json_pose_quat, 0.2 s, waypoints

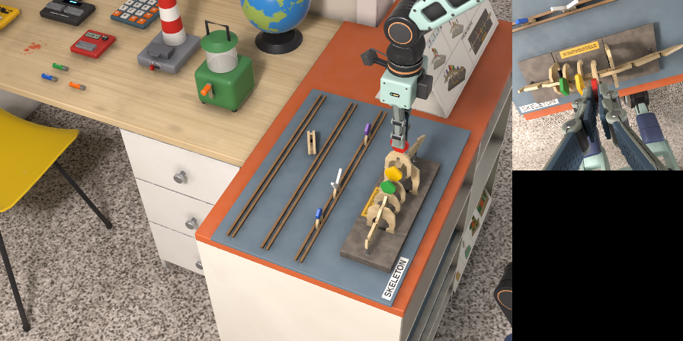R 417 -6 218, -1 0 -100, -1 -100 0, 5. Base. Camera 106 1025 1277, 37 -58 -73, -88 -46 -9
{"arm": {"position": [0.417, -0.006, 0.218], "rotation": [0.000, 1.000, -0.006, -0.004], "gripper": 0.005}, "base": [0.000, 0.000, 0.000]}

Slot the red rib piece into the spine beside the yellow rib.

{"arm": {"position": [0.416, -0.005, 0.198], "rotation": [0.000, 1.000, -0.006, -0.001], "gripper": 0.000}}
